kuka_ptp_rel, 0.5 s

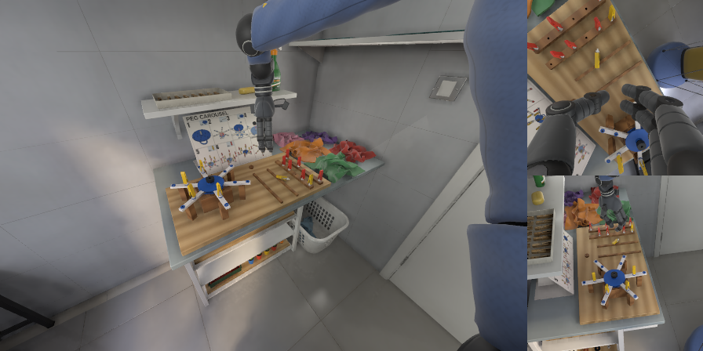R joints 137 20 -130 96 -72 46 -10, 758 -139 218, -11 -5 -99, -96 27 9, 18, tips 0 -21 177, 15 20 178, -15 20 178. Torso joints 484. Base. Head -10 35. Camera 142 -19 517, 81 -14 -58, -17 -99 0

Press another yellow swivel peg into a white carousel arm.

PTP_REL {A1 2.17, A2 -5.11, A3 -7.38, A4 -2.68, A5 -0.23, A6 2.18, A7 -33.52}
GRIP(18.0)
